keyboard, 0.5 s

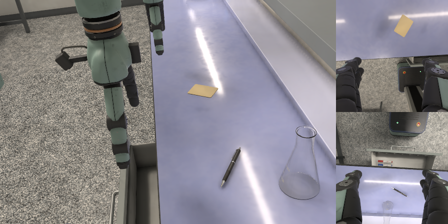R -121 371 535, 0 100 0, -6 0 100, 152, tips 0 -92 177, 15 90 178, -15 90 178. L -74 401 1033, 0 100 0, 6 0 -100, 152, tips 0 92 177, 15 -91 178, -15 -91 178. Camera 578, -6 55 83, 99 11 0

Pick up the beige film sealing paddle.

R> d1 s12 L> d12 f12 s5 e3 x7 thumb 0 -9 0 index 0 9 0 middle 0 9 0
